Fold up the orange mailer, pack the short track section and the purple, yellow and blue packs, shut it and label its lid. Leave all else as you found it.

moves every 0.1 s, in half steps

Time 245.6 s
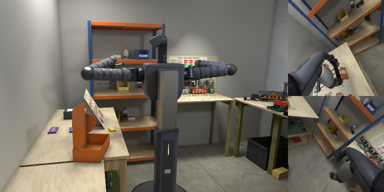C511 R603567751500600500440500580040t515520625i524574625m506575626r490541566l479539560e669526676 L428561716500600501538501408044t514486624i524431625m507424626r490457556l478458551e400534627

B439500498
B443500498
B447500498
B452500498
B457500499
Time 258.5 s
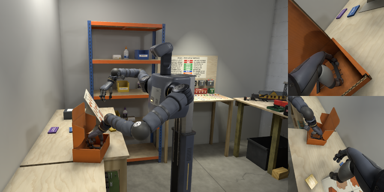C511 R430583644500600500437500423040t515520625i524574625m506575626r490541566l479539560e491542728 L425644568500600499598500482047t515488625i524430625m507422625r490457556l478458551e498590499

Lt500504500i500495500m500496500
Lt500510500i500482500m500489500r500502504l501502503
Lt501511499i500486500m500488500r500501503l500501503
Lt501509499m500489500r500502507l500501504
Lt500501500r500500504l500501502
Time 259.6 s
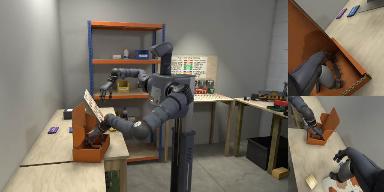C511 R430583644500600500437500423040t515520625i524574625m506575626r490541566l479539560e491542728 L425644568500600499598500482067t515494624i524414625m506410625r490460566l478461559e498590499

R454530483502502502500t500488500i500511500m500511500 L500484498t501484499i499507500m500508500l501499497
R414556469506506503500t500483500i500517500m500516500 L498464500t500504500i500497500m500501500r500500501l501500501
R392570463513516508500 L496444499r500500502l500500502
R410558470515518510500 L498444500
R456526485509510509500 L502468500r500500501l500500501
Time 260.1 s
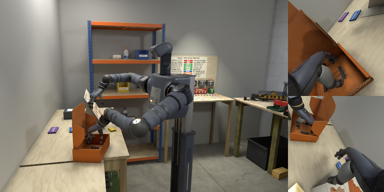C511 R410597638496600507430503429073t515503625i524591625m506590626r490541566l479539560e469551721 L425634567500600499598500482063t515491624i523413625m506414625r490459565l478461559e497585497

hold
R506496501
hold
hold
R486508496502504500500 L496494499
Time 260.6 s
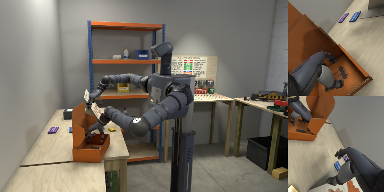C511 R409597637494599509429502430074t515502625i524591625m506591626r490541566l479539560e467552721 L425632567500600499598500482064t515493624i523413625m506413625r490460566l479461559e497585497

R471518491506508503500 L498482500
R438538484513516508500 L500456500502500498500
R402556481520524515500 L505436493
R383564484524528518500 L525432453500496500500
R380562492524528518500 L552440415500494500500e556464428
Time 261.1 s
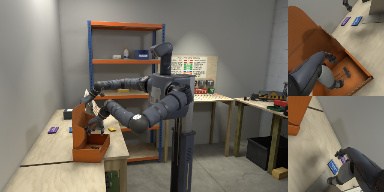C511 R388609635488596524418504443074t515502625i524591625m506591626r490541566l479539560e451564709 L427620564500600500599500483065t515493624i523413625m506413625r490460566l479461559e498580493

R383556500524528518500 L565446393500494500500e580464415
R382550506525530520500 L568452387500494500500e594464417
R377548511525530520500 L566460387500494498500
R375548513524528518500e452532406 L564466388500494498500
R381544512524526518500e458524403 L570470401500494498500
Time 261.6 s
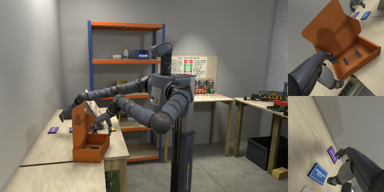C511 R355623637484586548405500468074t515502625i524591625m506591626r490541566l479539560e436576685 L445608534500600500599500489065t515493624i523413625m506413625r490460566l479461559e524570472

R389536511522524517500e461518395 L578470417500494498500
R405528510516518515500 L573472434
R426518509511510510500 L558478452500496500500
R438514509505504507500 L548482463
R438514509503502505500 L546484465498498498500
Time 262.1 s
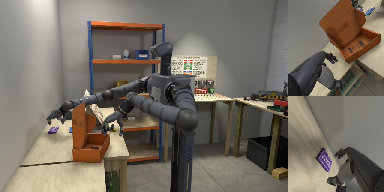C511 R331630640485578561402495482074t515502625i524591625m506591626r490541566l479539560e428579660 L462601517499600500600501493065t515493624i523413625m506413625r490460566l479461559e549564465

R446512508503502505500 L555480460498496498500
R471506502 L578472443500494500500
L600464430502494500500
L610460430500494500500
R501496504500500502500 L610460432500494498500
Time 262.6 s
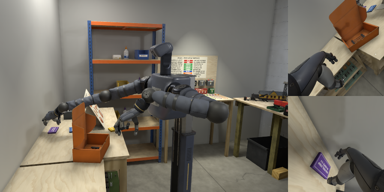C511 R324632641484576562402493483074t515502625i524591625m506591626r490541566l479539560e427578648 L485593501499600500600501498065t515493624i523413625m506413625r490460566l479461559e583554469

L608462430500494498500
L593468435e616468574
L552482463500498500500e558492543
hold
hold
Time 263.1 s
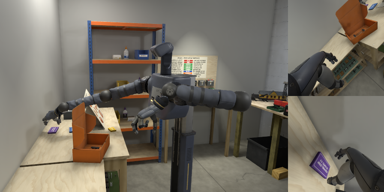C511 R324631641484576562402493483074t515502625i524591625m506591626r490541566l479539560e427578648 L504586489499600500600501501065t515493624i523413625m506413625r490460566l479461559e607547482

L496500499
hold
hold
R502496500 L504500501
L502500500
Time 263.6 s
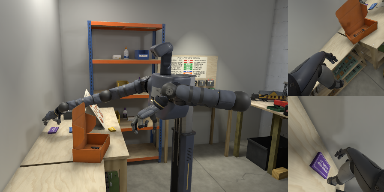C511 R324631641484576562402493483074t515502625i524591625m506591626r490541566l479539560e427578648 L504586489500600500600500501065t515493624i523413625m506413625r490460566l479461559e607547482

hold
hold
hold
R500530502500496500500
R499558504500494500500t500502500i500497500m500498500
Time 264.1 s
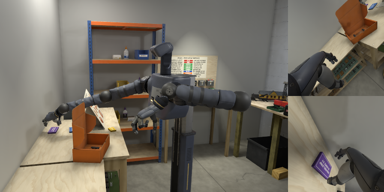C511 R324636641483576562402493482074t515502625i524591625m506591626r490541566l479539560e427579648 L504586489500600500600500501065t515493624i523413625m506413625r490460566l479461559e607547482

R499560504500496500500t500501500i500498500 L500500500
R500542500500498500500t501508500i500495500m500495499r500500498l500500498
R502524500t500499500i500499500m500499500r500499500l499500500
R502512500t500506500i500496500m500496500r500500499l500500499
R500506500t500498499i500501500m500502500r500500501l500500501
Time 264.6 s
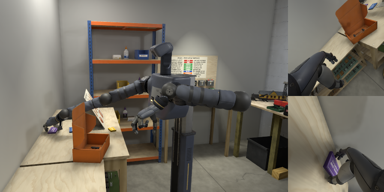C511 R324644642482576562402493480066t514506625i523587625m506587625r490540565l478539559e429582640 L504586489500600500600500501065t515493624i523413625m506413625r490460566l479461559e607547482

hold
Ri500502500
Rt501504500i501496500m500495500
Rt501506500i501495500m500495500
Rm500495500
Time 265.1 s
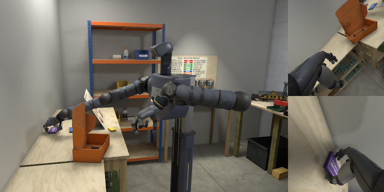C511 R324644642482576562402493480061t514509624i523586625m506584625r490540566l478539560e429582639 L504586489500600500600500501065t515493624i523413625m506413625r490460566l479461559e607547482

Rt501506500i500495500m500495500
Rt500505500i500495500m500495500
Rt500505500i500495500m500495500
Ri501495500m500495500
Rt501499500i501500500m500495500
Rt501504500i500498500m500498500
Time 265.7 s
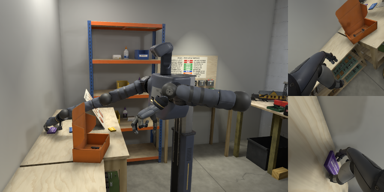C511 R324644642482576562402492480053t514513624i523584625m506579626r490540566l478539560e429582639 L504586489500600500600500501065t515493624i523413625m506413625r490460566l479461559e607547482

Rt501512499i500495500m500496499r500500498l500500498
Rt502519498i500491500m500492498r500500497l501500497
Rt502519497i500490499m500491497
Rt501518497i500489499m500488497r500500497l501501497
Rr500500497
Rl500500498
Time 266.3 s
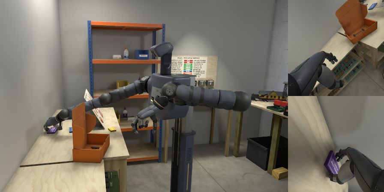C511 R324644642482576562402493480051t515515624i523583625m506579626r490540561l479540555e429582639 L504586489500600500600500501065t515493624i523413625m506413625r490460566l479461559e607547482

Rr500500497l500500498
hold
R502500500t501518497r500501497l500501498
R502492500
R500478502
R500454502r499501498l500501498
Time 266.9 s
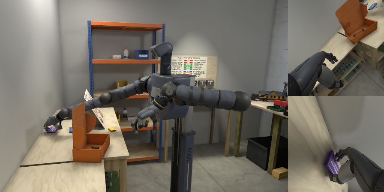C511 R324642642482576562402493480050t515515624i524582625m506579626r490541558l479541553e428582643 L504586489500600500600500501065t515493624i523413625m506413625r490460566l479461559e607547482

R504440501
R527452496
R554474490r500502499
R566486490e512502579
R573484489e513496571
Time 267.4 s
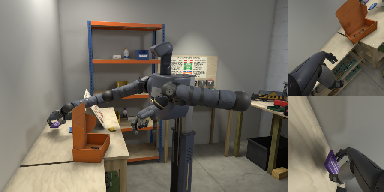C511 R333631640481576562402492480050t515515624i524582625m506579626r490543556l478542551e430581663 L504586489500600500600500501065t515493624i523413625m506413625r490460566l479461559e607547482

R593480486
R614478483
R623478487
R627478489
R629482491e519494545
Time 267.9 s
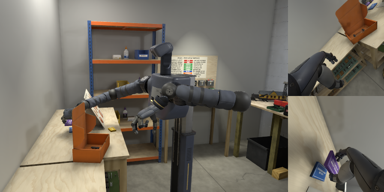C511 R364625636481576562402492479050t515515624i524582625m506579626r490543556l478542551e436581682 L504586489500600500600500501065t515493624i523413625m506413625r490460566l479461559e607547482

R628486493500504498500e517494537
R628488495
R620488496
R586492495
R552496494
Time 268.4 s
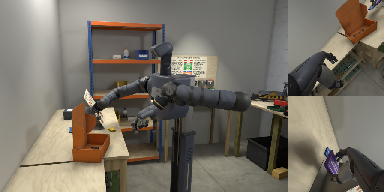C511 R395622635481576562402492481050t515515624i524582625m506579626r490543556l478542551e440581690 L504586489500600500600500501065t515493624i523413625m506413625r490460566l479461559e607548482

R538500492
R535498493
R537496494
R538496490e481470489
R539498486e461426480
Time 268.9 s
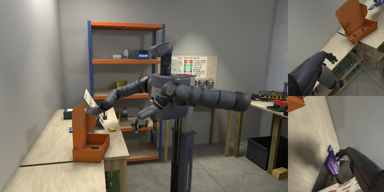C511 R406621633482577562402493481050t515515624i524582625m506579626r490543556l478542551e439580688 L504586489500600500600500501065t515493624i523413625m506413625r490460566l479461559e607547482

R537496483e453404466
R538494479e457410453
R538494477e463422448
R540494478e470434443
R540494478500502498500e474440435
